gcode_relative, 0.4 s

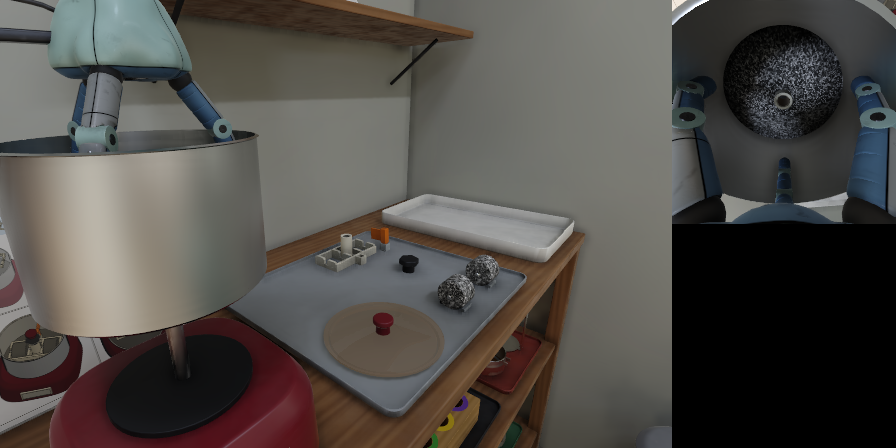R 468 88 312, 0 1 -100, 64 -77 0, 142, tips 0 -85 143, 74 43 145, -71 42 146. Base. Camera 166 258 385, 52 -79 -33, -84 -54 -2

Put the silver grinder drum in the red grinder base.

G91 G1 X3.9 Y-1.5 Z-25.6
M100 (index) 1.1 -0.5 0.1
